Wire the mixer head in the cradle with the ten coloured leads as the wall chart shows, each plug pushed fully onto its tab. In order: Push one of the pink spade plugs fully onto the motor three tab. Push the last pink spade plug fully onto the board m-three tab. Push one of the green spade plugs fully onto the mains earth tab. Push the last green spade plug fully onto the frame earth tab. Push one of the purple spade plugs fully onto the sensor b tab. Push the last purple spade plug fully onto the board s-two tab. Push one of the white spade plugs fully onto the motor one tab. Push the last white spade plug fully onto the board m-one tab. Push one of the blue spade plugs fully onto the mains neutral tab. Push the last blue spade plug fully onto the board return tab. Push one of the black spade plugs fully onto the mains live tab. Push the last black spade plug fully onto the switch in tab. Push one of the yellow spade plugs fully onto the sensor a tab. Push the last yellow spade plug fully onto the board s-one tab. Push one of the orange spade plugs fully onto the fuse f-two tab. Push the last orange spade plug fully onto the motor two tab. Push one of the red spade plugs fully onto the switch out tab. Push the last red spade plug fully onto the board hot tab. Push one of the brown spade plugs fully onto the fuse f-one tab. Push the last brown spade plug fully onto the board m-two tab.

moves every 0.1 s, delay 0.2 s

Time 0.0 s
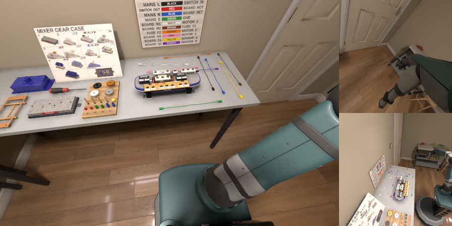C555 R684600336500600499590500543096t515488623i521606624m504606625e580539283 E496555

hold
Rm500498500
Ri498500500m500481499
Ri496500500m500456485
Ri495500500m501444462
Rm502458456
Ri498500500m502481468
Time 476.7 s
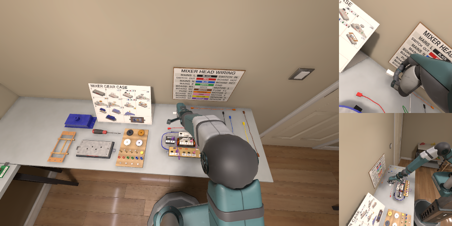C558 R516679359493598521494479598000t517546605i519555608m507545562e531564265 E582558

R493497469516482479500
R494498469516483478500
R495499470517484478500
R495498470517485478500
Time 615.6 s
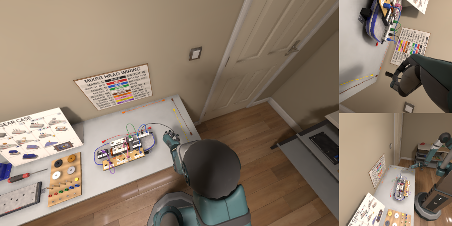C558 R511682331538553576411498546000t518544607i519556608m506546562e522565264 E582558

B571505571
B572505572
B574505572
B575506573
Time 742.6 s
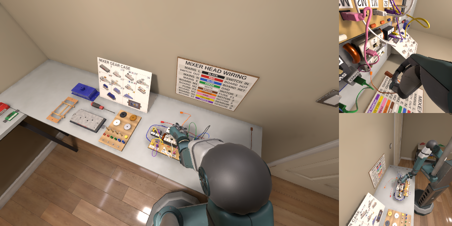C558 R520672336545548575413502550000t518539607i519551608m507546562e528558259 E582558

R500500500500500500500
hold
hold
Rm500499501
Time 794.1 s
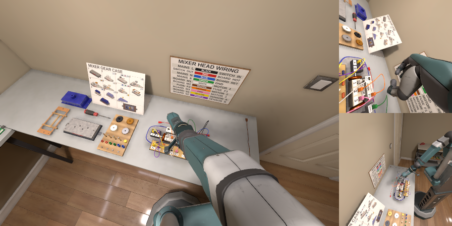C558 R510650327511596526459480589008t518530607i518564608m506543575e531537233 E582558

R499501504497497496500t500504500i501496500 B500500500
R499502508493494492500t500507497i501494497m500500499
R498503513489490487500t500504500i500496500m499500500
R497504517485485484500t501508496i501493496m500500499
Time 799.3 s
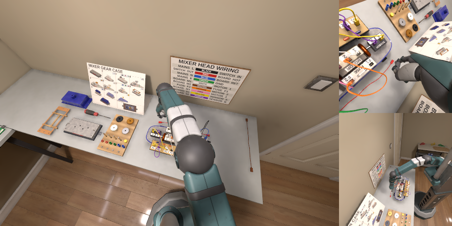C558 R503679359556583503419553524000t533578594i529610621m505541564e519587274 E582558

R499531499
R499526500
R500520500500500500500
R500513500
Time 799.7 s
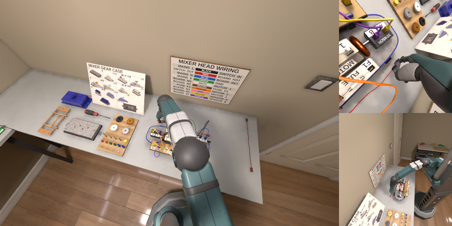C558 R502696359555584505419552527000t533578594i529610621m505541564e518596276 E582558

R500506500
hold
hold
hold
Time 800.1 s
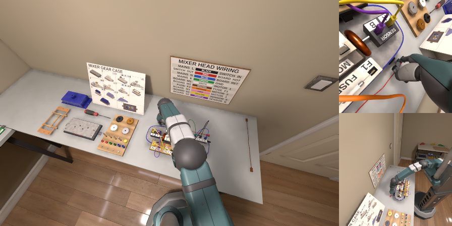C558 R502702359555584505419552527000t533578594i529610621m505541564e518601277 E582558

R501500503503501501500
R501501507506503502500
R502502511509505504500
R503503514511506504500
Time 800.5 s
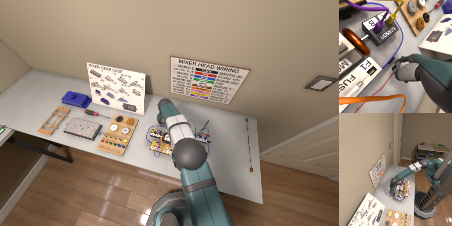C558 R502702360554584507418550529000t533578594i529610621m505541564e518600277 E582558

R503503513510506504500
R502502511509505504500
R502502509507503503500
R502500506505502502500i499500500
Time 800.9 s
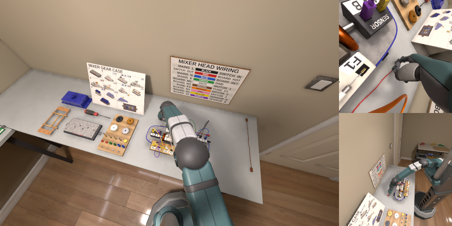C558 R502704366550586514419540542000t533578594i529610622m505541564e519599277 E582558

R501491501
R499481499501502501500
R497476500500510505500
R496476502500518510500
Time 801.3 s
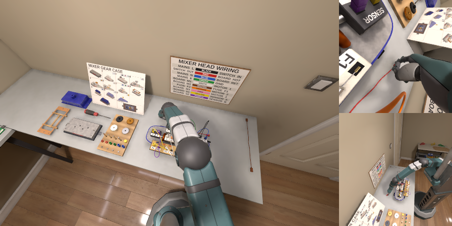C558 R503701368548586518419535547000t533578594i528610622m505541564e520597277 E582558

R495479505500524513500
R494483507500527515500
R494485508501528515500
R495486507501527515500
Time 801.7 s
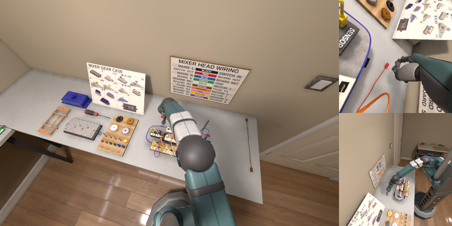C558 R500692369538592506431524569000t533578594i528610622m505541564e520590275 E582558

R495487505500524514500
R496488505500521513500
R497490504500518511500
R497492503501515509500
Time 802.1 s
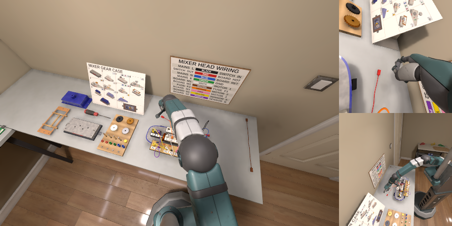C558 R497687371517598495458512590000t533578594i528610622m505541564e521587275 E582558

R498494502501511507500
R499496501500507505500
hold
hold
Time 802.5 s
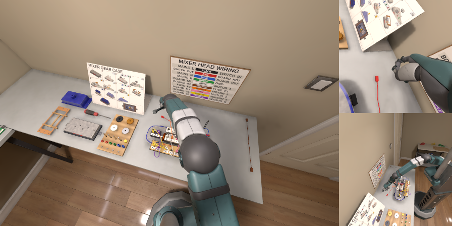C558 R496684373504600494475507597000t533578594i528610622m505541564e522585274 E582558

R500500500500500500500
hold
Rt499500501
Rt499494508i498499500m500500501
Rt496470526i494498502m501500504
Rt491441532i490497502m501500506
Rt487425522i491496502m501502508
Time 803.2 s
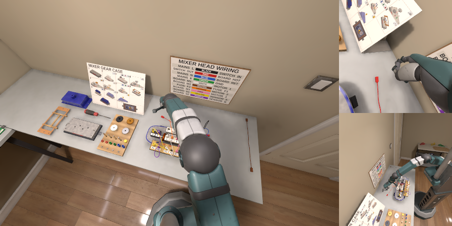C558 R496684373502600494477507597000t533577596i528610622m505541564e522585274 E582558

Rt486437506i493496501m500503507
Rt490461496
hold
hold
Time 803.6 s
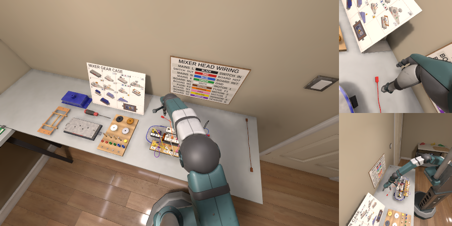C558 R496684373502600494477507597054t521505627i517606624m506542572e522585274 E582558

hold
R501505499501505503500t499501500i499496501
R502511499502510507500t499511501i499484499
R503517498502515511500t500515501i500484498
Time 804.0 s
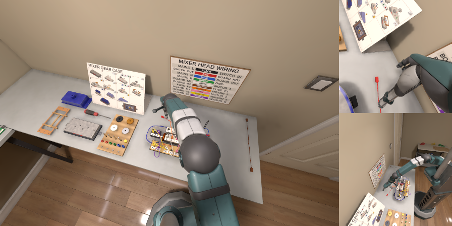C558 R496684373502600494477507597071t516488623i516605624m506543574e522585274 E582558

R504522497503519514500t500514499i500487494
R505524497503520515500t500511493i501487484
R505523497503519515500t500512485i501488485
R503520497502516513500t501510485i501490490
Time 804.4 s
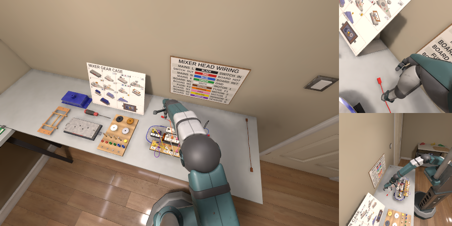C558 R496690372487599498497502600048t515502624i515588622m506543574e523586275 E582558

R503516498502512511500t501511488i501491497
R502511499502509508500t501512495i501488500
R502508499501506505500i502488500
R501505499501503503500t501510499i501492500
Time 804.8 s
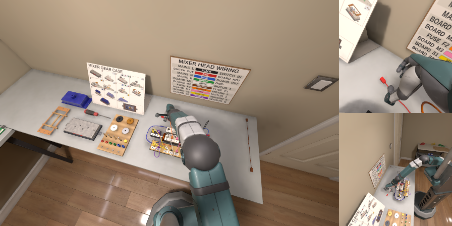C558 R497699372468595507521500598027t516516609i516573608m506543574e523590276 E582558

Ri501495500
R500499500500500500500t501505500i500497500
R500499500t500506500
Rt500502498i501493497m500500499
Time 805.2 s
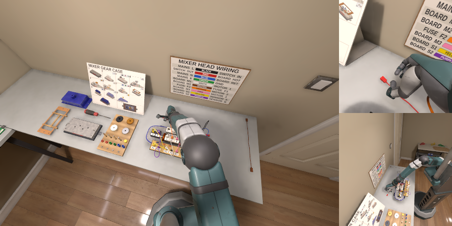C558 R497701372464593510527500596009t517528606i518562608m506543574e524591277 E582558

Rt500501500i500499500m500500501
Rt500502500i500499500m500500501
R499504501499501501500t501509496i501492496m500500499
R497511502t500501500i500501500m500501500
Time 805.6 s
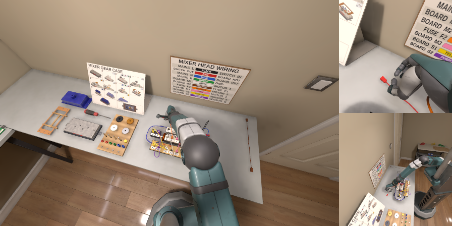C558 R497701372464593510527500596003t517532606i519557607m506543573e524591277 E582558

R496518503498502502500t500500501
R495521504497502502500m500500501
R496521503
R497518502499501501500
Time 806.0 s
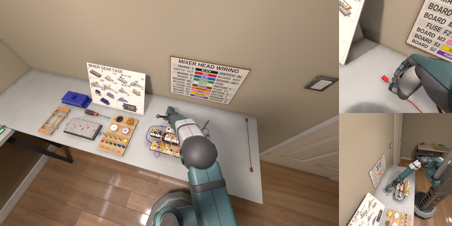C558 R496705372463592509528502596000t518536605i519557607m506544574e523596278 E582558

R499514501
R500510500
R501506499
R500501500
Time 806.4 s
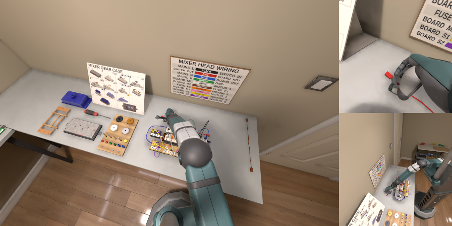C558 R495713373461592507530505595001t518535607i519559607m506543574e522604279 E582558

hold
R500500500
hold
Ri499501501
R499500500t500504500i500497501
Rt500506500i500496501
Rt500504500i501495500
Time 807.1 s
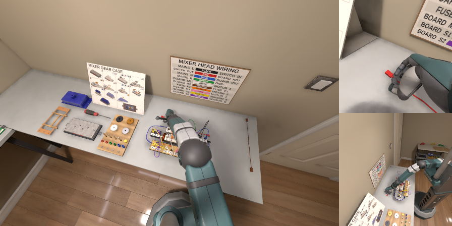C558 R495715374461592507530505595001t518535607i518559608m506543574e522605279 E582558

Rt500503500i500499500
Rt500503500
Rt500503500
Rt500504500
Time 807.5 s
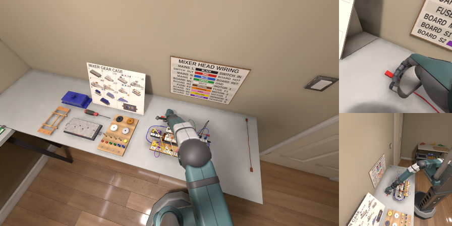C558 R494715374461592507530505595000t518540607i519555608m506543574e522605279 E582558

Rt500504500i500501500
Rt500505500
Rt501502498i501496498
Rt502513491i503486492m500500498
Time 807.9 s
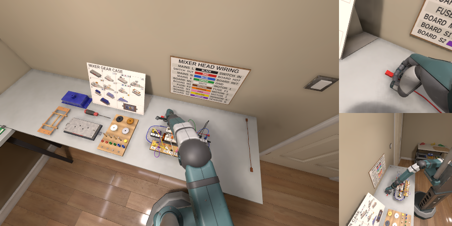C558 R494715374461592507530505595000t517543607i519557608m506543574e522605279 E582558

Rt504521482i505477484m500500497
Rt505526477i506475479m500500497
Ri506476480m500500497
Rm500500497
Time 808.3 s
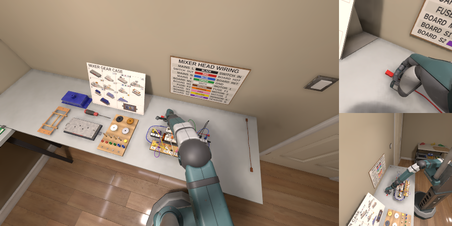C558 R494715374461592507530505595000t518544607i519555608m506543572e522605279 E582558

R500497500m500500497
R500491500m500500497
R500483500t505525479i506477482m500500497
R501476499t504522482i505479485m500500497
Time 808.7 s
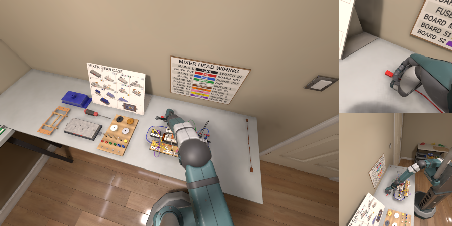C558 R494714373461592507530505595000t518544607i519555607m506543568e522605279 E582558

R503474498t503518486i504482488m500500497
R504475497t502515489i503486491m500500497
R504478497t502513491i503487493m500500497
R503481498500501500500i503487492m500501498
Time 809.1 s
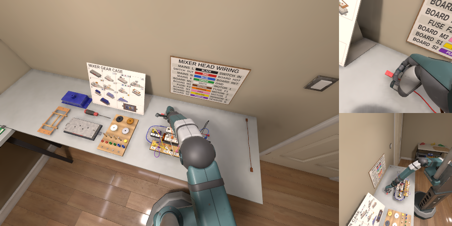C558 R495704373461592508530505595000t518544607i519555608m506544565e523597278 E582558

R502484499
R502488498m500501500
R502492498
hold
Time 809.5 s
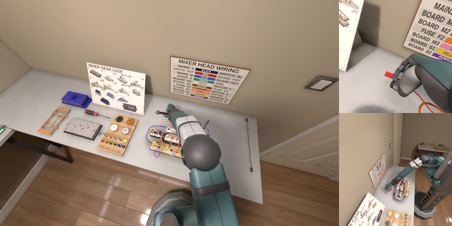C558 R497696372461592508531505595000t517543607i519555608m506544562e524588276 E582558

R500499500499500500500
hold
hold
hold
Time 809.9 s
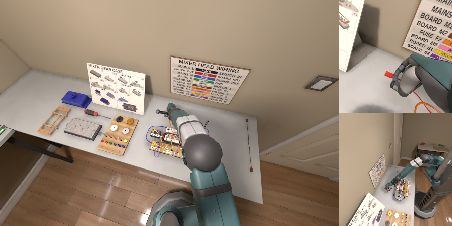C558 R497695372461592507531505595000t517543607i519555608m506545562e524587275 E582558

hold
hold
R501499501
R504495506501498498500
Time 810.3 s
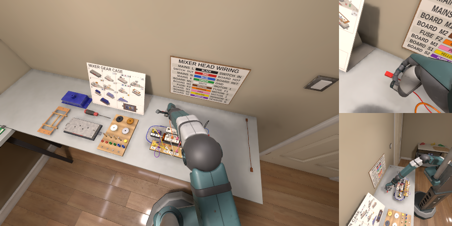C558 R497695372461592507531506595000t517543607i519555608m506545562e524587275 E582558

R507490513502496496500
R512483521503494493500
R516477527503492491500
R519470530503491490500
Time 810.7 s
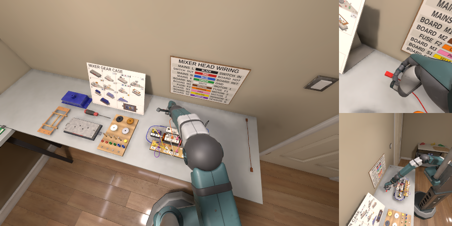C558 R499692376465593507527503596000t517543607i519555608m506545562e525588276 E582558

R520465528504490489500
R519460521505491489500
R518456514505491490500
R516453507504492491500
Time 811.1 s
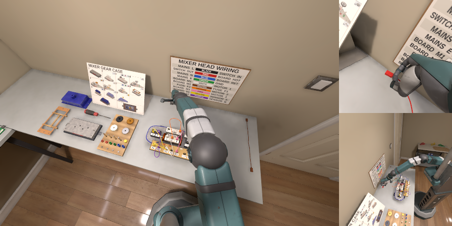C558 R507679388479597508514494599000t517543607i519555608m506545562e528590277 E582558

R515452501504493492500
R514451498504494493500
R514451497503494493500
R513451497503494492500
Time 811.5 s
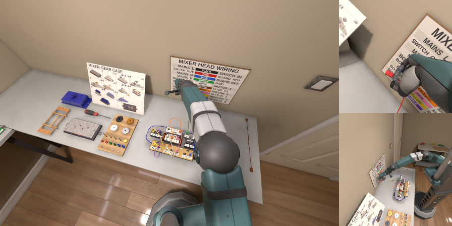C558 R515660390490599513501487599000t517543607i519555608m506545562e531581274 E582558

R509453497503493492500
R494458495504490491500
R478466494504487491500
R463483493503487492500
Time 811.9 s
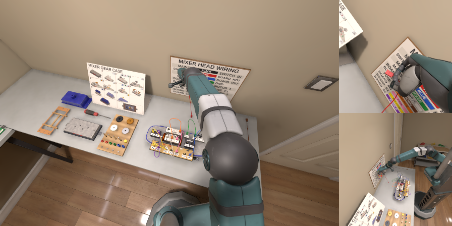C558 R519639389500598518490483598000t517543607i519555608m506545562e533569268 E582558

R453499492502488494500
R449506492502488496500
R451509493502489496500
R460517493502490496500
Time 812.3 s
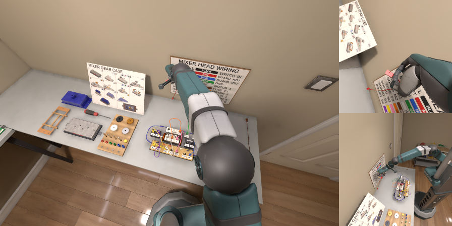C558 R503634387507597523469480593000t517543607i519555608m506545562e528565265 E582558

R474525495502493496500
R501529499502498498500
R526530502501503499500
R539530503500505500500
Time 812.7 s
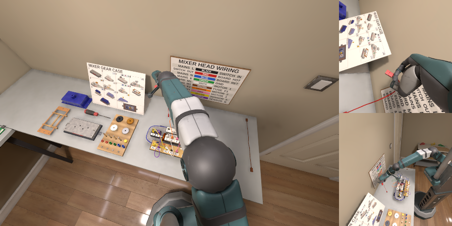C558 R491643385509596527457480588000t517543607i519555608m506545562e522568266 E582558

R541528501501505499500
R541525493502503497500
R541523484503500494500
R539518475504497491500
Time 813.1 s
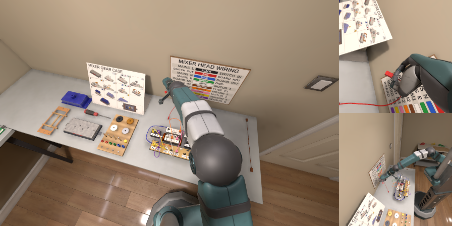C558 R505654385512595527462479590000t517543607i519555608m506545562e526570268 E582558

R536515468505495489500
R532512462506494487500t503515489i503486491
R529511459506493486500
R523510456506492485500t503518487i504483489
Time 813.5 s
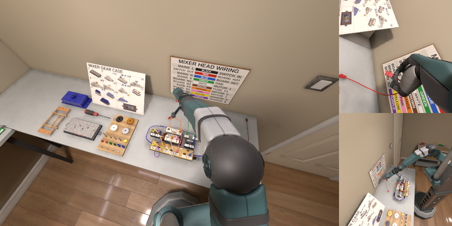C558 R521662374524591535455479587000t517543607i519555608m506545562e532564265 E582558

R517509453506490484500t503520484i504481486
R508508450507489483500t504522482i505479484
R501507448507488483500t505525479i506477482
R497507449507487482500t505526477i506476480
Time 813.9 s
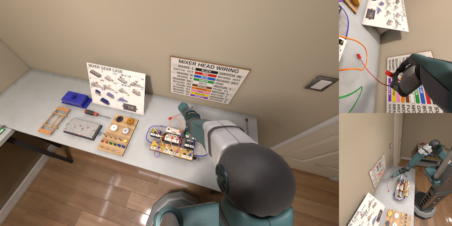C558 R530665355538579548440482578000t518543607i519555608m506545562e535556258 E582558

R496508450506487482500
R498509454506489484500
R500510460506491486500
R502511468505493488500
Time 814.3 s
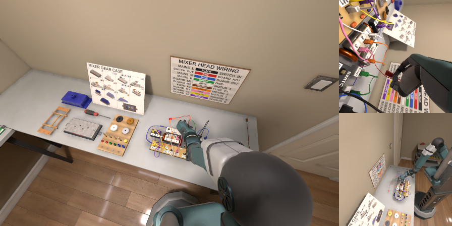C558 R529668334546563563423493563000t518544607i519555608m506545562e533551254 E582558

R503511475504495491500
R502511484502497494500t505525478i506477481
R502510491501499497500t504522482i505479485m500501499
R501506496t503519486i504483488m500501498
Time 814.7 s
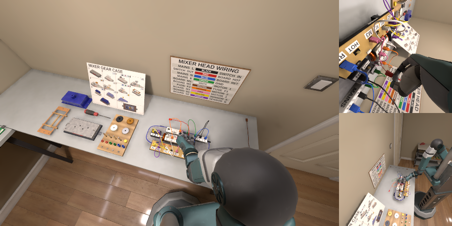C558 R530671322548550572417501555000t518544607i519555608m506545562e532553256 E582558

R500502498500500500500t503515489i503486491
Rt502514490i503487492
Rm500500501
hold
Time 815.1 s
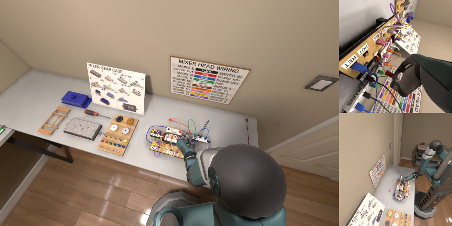C558 R530674320548549572416502555000t517543607i519555608m506546561e531556258 E582558

hold
Rm500500501
hold
hold
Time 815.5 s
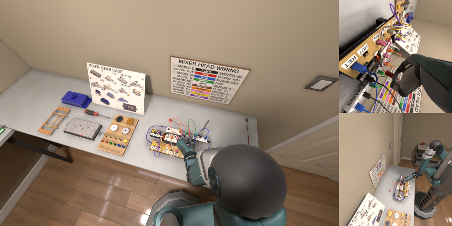C558 R530674320548549572416502555000t517543607i519555608m506546562e531556258 E582558

hold
hold
hold
hold
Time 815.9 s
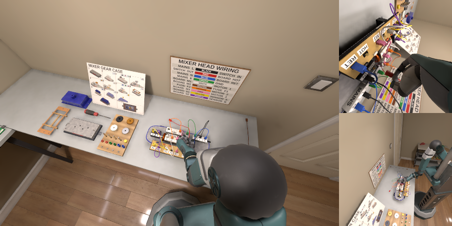C558 R530674320548549572416502555000t517543607i519555608m506546562e531556258 E582558

hold
hold
hold
hold
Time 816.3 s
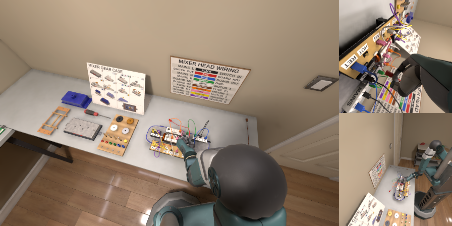C558 R530674320548549572416502555000t517543607i519555608m506546562e531556258 E582558

hold
hold
hold
hold
